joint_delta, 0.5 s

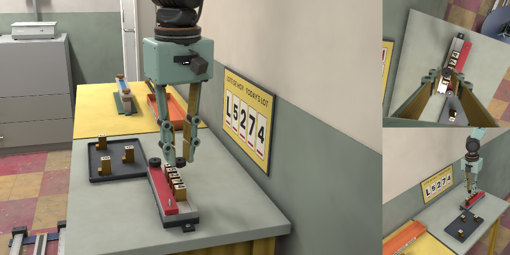R joints 52 36 123 2 20 -64, 424 -504 108, 2 -1 -100, -17 98 -1, 28. Torso joints 163. Camera -301 -327 443, 90 -25 -35, -27 -96 0

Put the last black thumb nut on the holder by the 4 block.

R544477599477435473494
